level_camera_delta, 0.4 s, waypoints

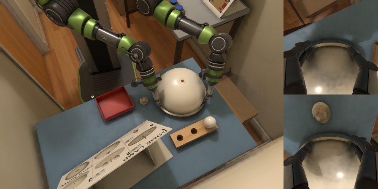R 27 829 442, 23 97 3, -18 1 98, 100, tips 0 -59 146, 12 58 147, -12 58 147. L 247 828 459, -10 99 0, -2 0 -100, 99, tips 0 59 146, 12 -57 147, -12 -57 147. Base. Camera 868, -5 89 46, 100 5 0

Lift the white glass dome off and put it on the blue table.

R510498501500500500500t500499500i500500500m500500500 L490499499500500500501t500500500i500500500m500500500 B500500500
